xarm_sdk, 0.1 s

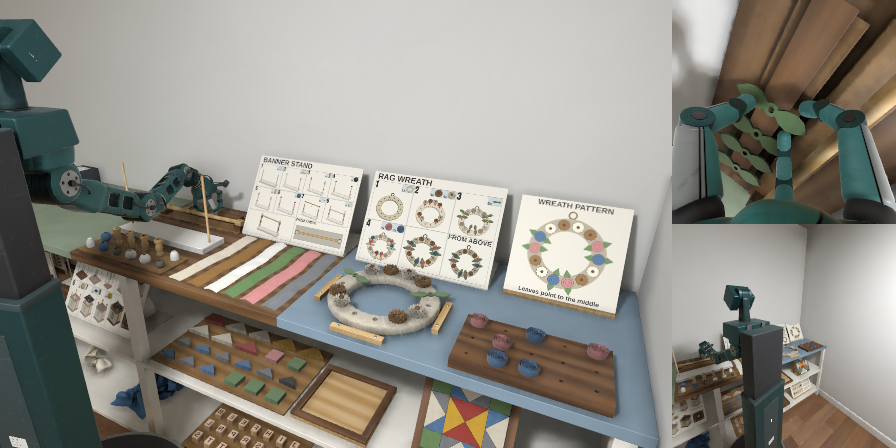R 782 -25 890, 33 -8 -94, -91 24 -34, 52, tips 0 -47 153, 26 15 153, -24 14 153. Base. Camera -779 -886 1535, 90 21 -38, 22 -97 0
arm.set_servo_cartesian([782.3, -25.1, 890.3, -159.9, 0.3, -104.7])
arm.set_gripper_position(301)
arm.move_thumb(0.0, -46.7, 152.9)
arm.move_index(25.6, 14.8, 152.7)
arm.move_middle(-23.6, 13.6, 152.6)
base.move(0.0, 0.0, 0.0)

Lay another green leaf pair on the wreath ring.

arm.set_servo_cartesian([782.3, -25.1, 890.4, -159.9, 0.3, -104.7])
arm.set_gripper_position(275)
arm.move_thumb(0.0, -46.8, 152.9)
arm.move_index(22.6, 12.8, 153.7)
arm.move_middle(-20.6, 11.6, 153.6)
